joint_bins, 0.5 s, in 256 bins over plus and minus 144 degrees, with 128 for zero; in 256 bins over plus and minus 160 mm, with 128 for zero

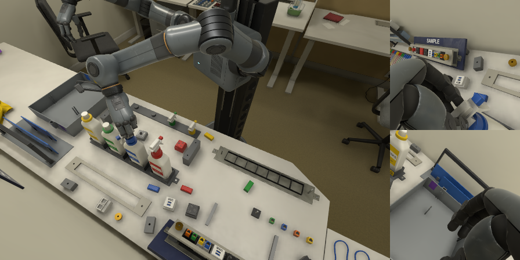R joints 35 89 -4 80 104 -86 -24, 549 -523 321, -1 0 -100, 88 48 -1, 37, tips 16 20 124, 26 73 125, 6 74 125, -13 40 67. L joints 130 33 -122 86 116 -90 139, 609 102 247, 0 -2 -100, -14 -99 2, 12, tips 17 -32 123, 25 -63 125, 6 -60 124, -13 -40 65. Torso joints 576. Base. Camera 668 582 794, -37 -48 -79, -79 62 0

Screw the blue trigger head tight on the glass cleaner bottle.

128 128 128 128 128 128 128 100 128 128 128 128 128 128 128 128 128 128 128 128 131 146 125 150 103 155 97 0 127 127 128 128 129 127 128 129 127 128 128 127 128 128 128 128
